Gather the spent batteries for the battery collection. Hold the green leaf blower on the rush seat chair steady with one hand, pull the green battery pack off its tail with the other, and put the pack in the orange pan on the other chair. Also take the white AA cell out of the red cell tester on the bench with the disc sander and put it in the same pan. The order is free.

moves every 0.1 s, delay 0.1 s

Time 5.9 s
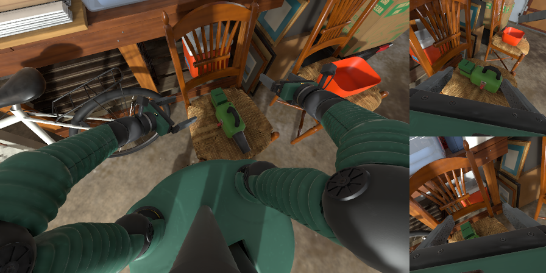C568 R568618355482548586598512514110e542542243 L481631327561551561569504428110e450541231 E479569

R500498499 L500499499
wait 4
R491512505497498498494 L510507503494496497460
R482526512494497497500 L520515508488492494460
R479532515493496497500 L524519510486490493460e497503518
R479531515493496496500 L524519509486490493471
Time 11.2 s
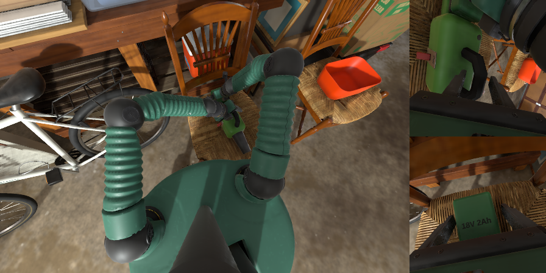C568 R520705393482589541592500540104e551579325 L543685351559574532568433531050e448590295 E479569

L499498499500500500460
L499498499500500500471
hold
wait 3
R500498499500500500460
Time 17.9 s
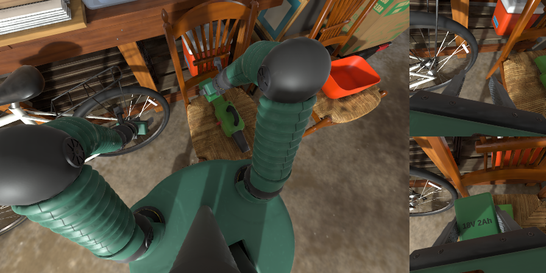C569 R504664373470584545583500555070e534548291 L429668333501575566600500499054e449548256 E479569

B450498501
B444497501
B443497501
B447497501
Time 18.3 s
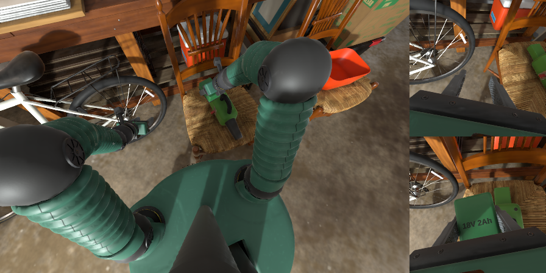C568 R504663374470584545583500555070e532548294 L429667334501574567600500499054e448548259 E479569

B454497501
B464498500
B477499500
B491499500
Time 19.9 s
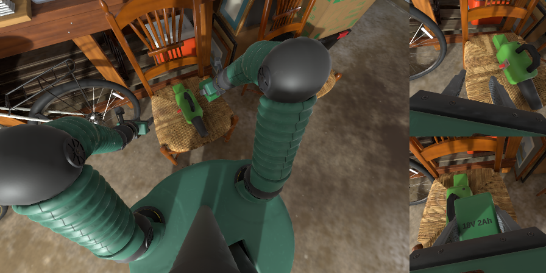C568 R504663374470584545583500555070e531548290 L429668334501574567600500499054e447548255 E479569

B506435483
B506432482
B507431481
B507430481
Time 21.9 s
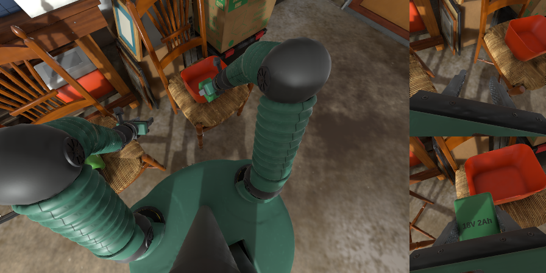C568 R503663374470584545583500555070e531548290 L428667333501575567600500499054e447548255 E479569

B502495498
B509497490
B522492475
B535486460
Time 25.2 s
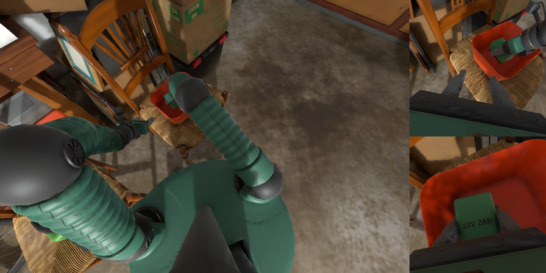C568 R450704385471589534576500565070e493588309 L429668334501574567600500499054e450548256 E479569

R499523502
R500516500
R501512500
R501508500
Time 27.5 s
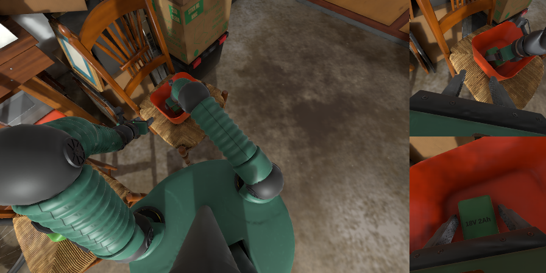C568 R450711385470589534576500565092e493595313 L429668334501574567600500499054e449548256 E479569

R509450492
R515452490501501500500
R526460487503501502500
R533472486504501504500
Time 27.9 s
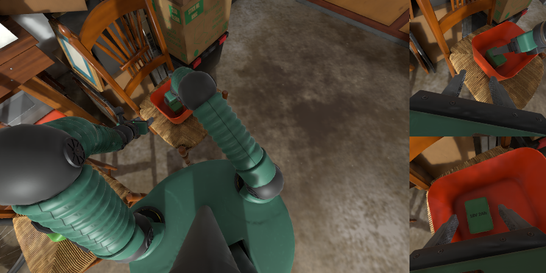C568 R455691382470588536576500565092e496579306 L429668334501574567600500499054e450548256 E479569

R532486487504501503500
R528496489503501502500
R526499490502501502500
R528498489503501503500e563503521
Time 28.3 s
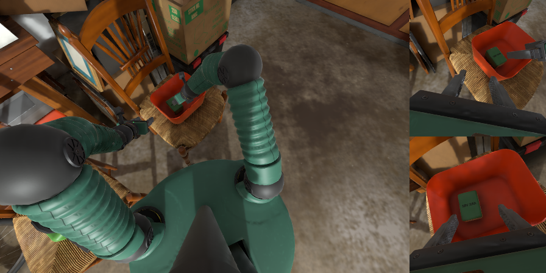C568 R468686377467585542578499563092e520567312 L429668334501574567600500499054e449548256 E479569

R536498485505502505500e571507517
R544497483507502506500
R547497482507502507500
R541498483506502506500
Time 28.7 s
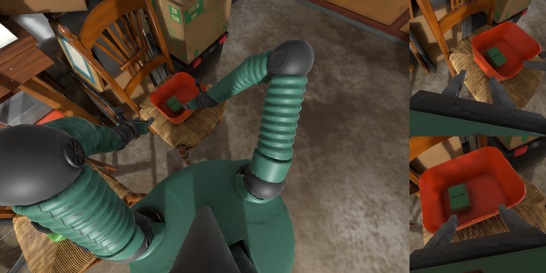C568 R484685370463578550579499561092e549568318 L429667334501574567600500499054e449548256 E479569

R523499490504501504500
R506500496
hold
hold
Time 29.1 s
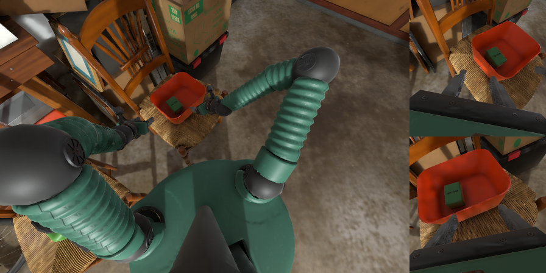C568 R492685367460574554580500560092e565573318 L428667334501574567600500499054e449548256 E479569

hold
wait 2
R501499500
hold
R500499499
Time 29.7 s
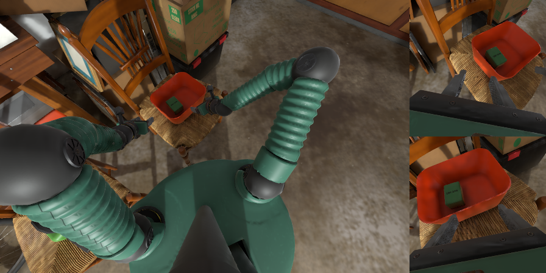C568 R492685367460574554580500560092e566573318 L428667334501574567600500499054e449548256 E479569

hold
hold
R500496499 L500496499
R500490499e499491500 L500491499e500492501
R500483499e499485501 L500484499e500485503
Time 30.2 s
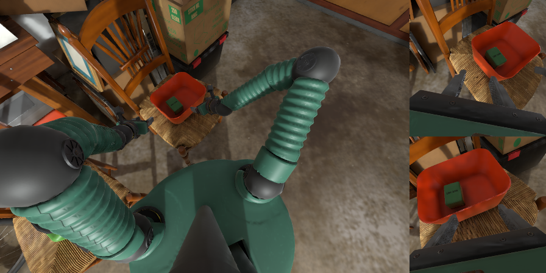C568 R492685367460574554580500560092e566573318 L428667334501574567600500499054e449548256 E479569

R500478500e499479501 L500478499e500480502
R500474500e499475498 L500474499e499477497
R500472499e499474497 L500472499e499477495
R500475499e499477498 L499475499e500479498
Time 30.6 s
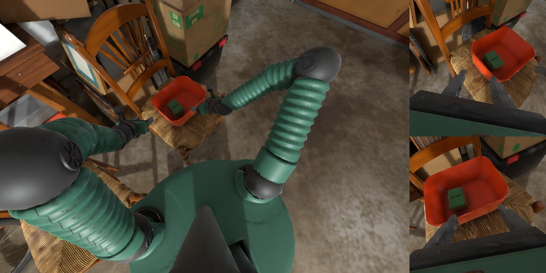C568 R492684367460574554580500560092e565573317 L429666334501574567600500499054e449549255 E479569

R500478499e500480500 L499478499e500480501
R499479500e500481501 L500479500e500480502
R499479499e500481501 L500479499e500480502
R500477499e500479500 L500478499e500480501
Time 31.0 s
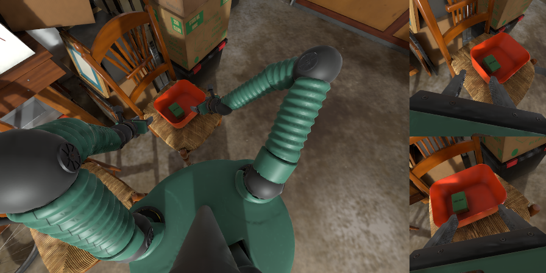C568 R492684367460574554580500560092e565572317 L428666334501574567600500499054e449548254 E479569

R500477499e500479500 L500478499e500480501
R500479499e500480501 L500479499e500480502
R500479499e500481501 L500479499e500480502
R500480500e500482502 L500480499e500481503
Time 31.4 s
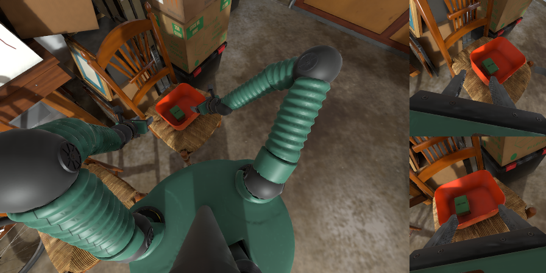C568 R492684367460574554580500560092e565572317 L428666334501574567600500499054e449548255 E479569

R500484499e501486505 L500484499e500483508
R500491499e500492504 L500491499e500490507
Re500498502
hold
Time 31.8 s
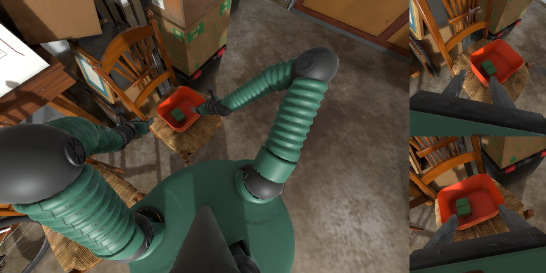C568 R492686367460574554580500560092e565573318 L428668334501574567600500499054e449548257 E479569

hold
hold
hold
E491494
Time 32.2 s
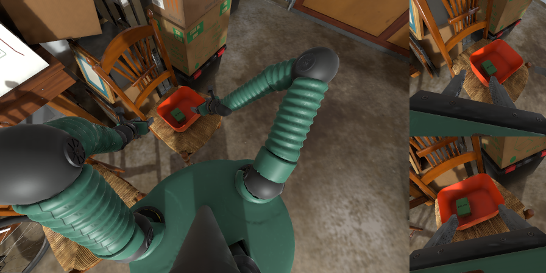C568 R492686367460574554580500560092e565573318 L429668334501574567600500499054e449548256 E479569

E469479
E438458
E405436
E379418
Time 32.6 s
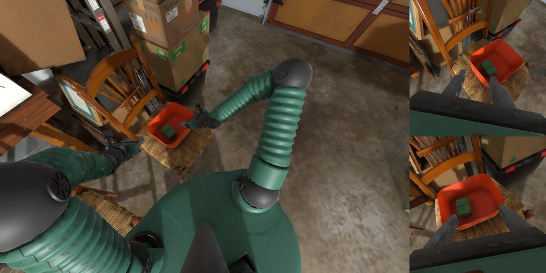C562 R471688362452574547569500572092e551575326 L413669319490574566599500515054e446550246 E469562

E363407
R500498499 E359404
L500499499 E367410
E387424
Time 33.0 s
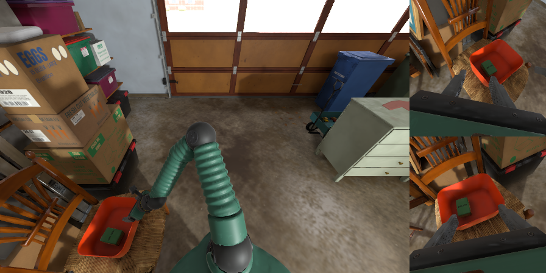C539 R403696319434574511517500599092e490583334 L380677251454574549573500568054e448558209 E435539

E417444
E452467
hold
hold
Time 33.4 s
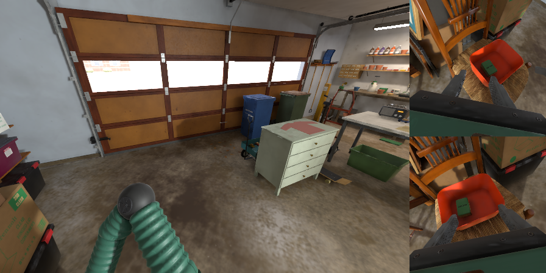C525 R378701279434574488482500598092e454588323 L379683207440574530545500589054e458563192 E415526

hold
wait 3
E502500
E516501
E541501
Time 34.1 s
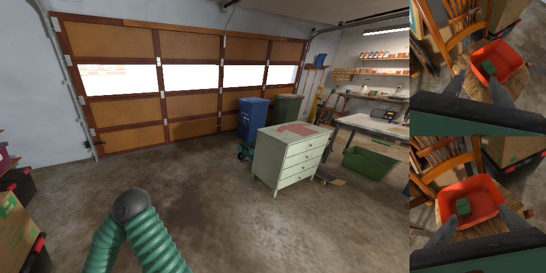C524 R377701278434574487481500598092e453588322 L380683206440574529544500590054e458564191 E414525

E571501
E601501
E626501
E644502
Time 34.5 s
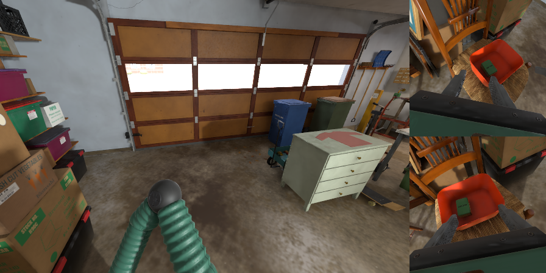C525 R394701308433574505507500600092e479588332 L378683238450574544566500575054e450563203 E429525

E654502
E655502
E647502
E630501
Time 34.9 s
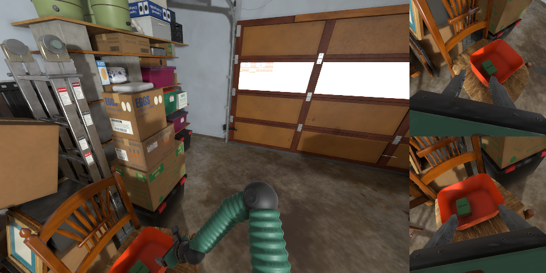C525 R466701356450574545567500575092e547588323 L410683311487574566598500519054e446563239 E467526

E605501
E575501
E543501
hold
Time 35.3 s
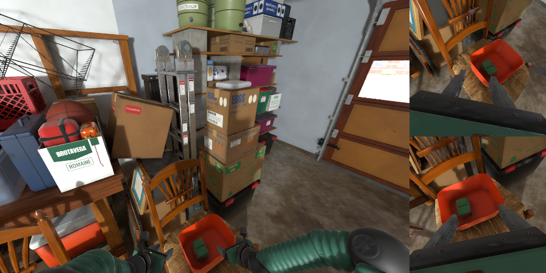C526 R533701357478574563595500533092e588588288 L462683344521574563595500469054e458563265 E496526

hold
hold
hold
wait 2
B500499499
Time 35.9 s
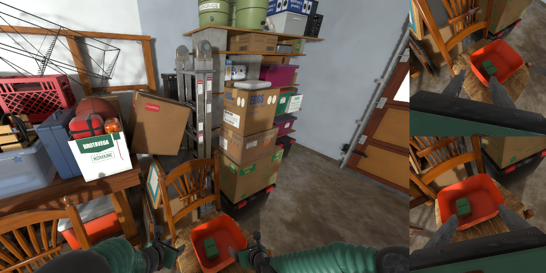C526 R542701355482574565597500526092e591588282 L470683347525574562593500462054e461563267 E500526

B496496491
B489489477
B483482462
B478476449
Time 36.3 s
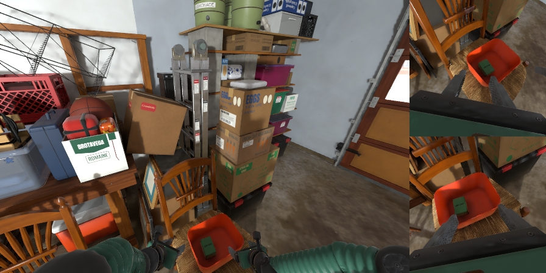C526 R543701354483574565597499526092e594587281 L471683346526574562593499462054e463563266 E500526

B473472440
B470469434
B468469431
B469470433
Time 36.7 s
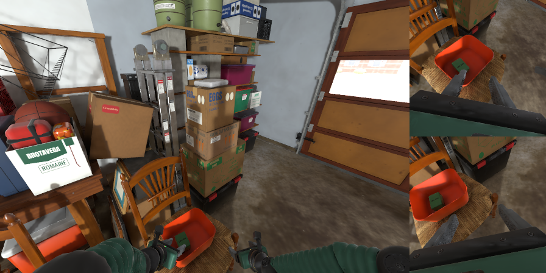C526 R542701354483574565597500526092e592588281 L470683346525575562593500462054e461563267 E500526

B472473438
B476476447
B482481459
B488487473
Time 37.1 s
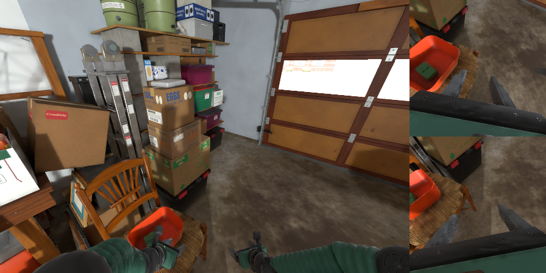C526 R541701355482574565596500526092e590588282 L469682347525575562593501462054e459563268 E500526

B495494487
B499497493
B501495488
B501489478
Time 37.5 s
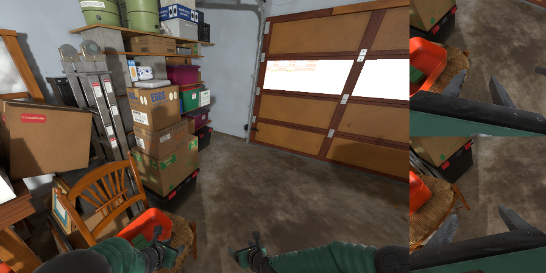C526 R540701355482574565596500526092e590587283 L469683347525574562593500462054e460563268 E500526

B501484468
B502480458
B502476450
B501473443
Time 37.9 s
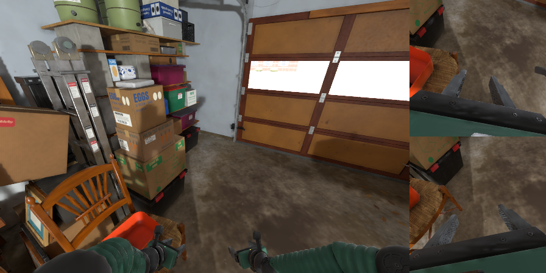C526 R542700355483574565597500526092e593588282 L471683347525574562593500462054e462563268 E500526

B501470436
B501468430
B501466427
B501464424
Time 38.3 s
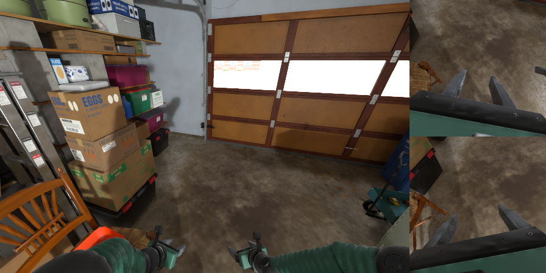C526 R542701354483574565597500526092e592588282 L470683347525574562593500462054e462563267 E500526

B501463423
B501464423
B500465424
B500466427
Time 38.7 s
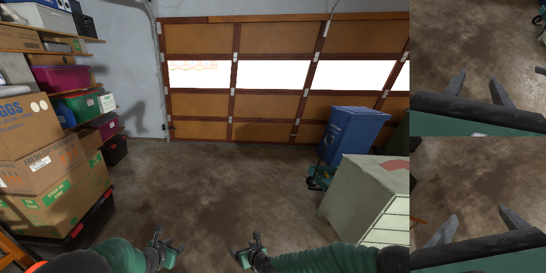C526 R542701354482574565597500526092e592587282 L470683347525575562593500462054e461563267 E500526

B501467431
B502470437
B501474443
B501477450
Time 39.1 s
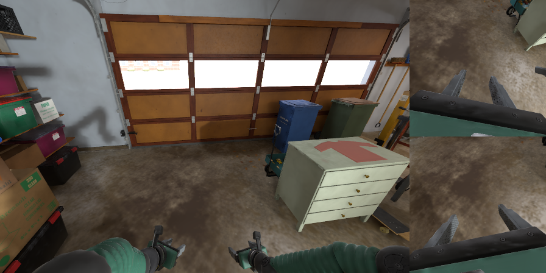C526 R541701354482574565596500526092e591588282 L469683347525575562593500462054e460563267 E500526

B501481459
B501485468
B501489478
B500494488
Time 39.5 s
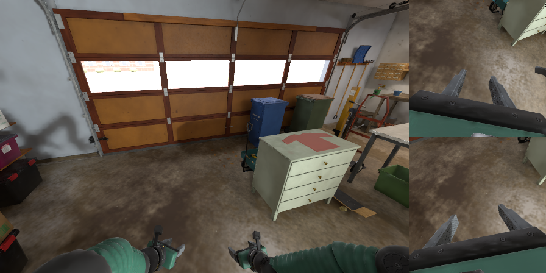C526 R541701355482574565596500526092e590587282 L469682347525575562593500462054e459563267 E500526

B500498495
B503498492
B507495483
B510491473
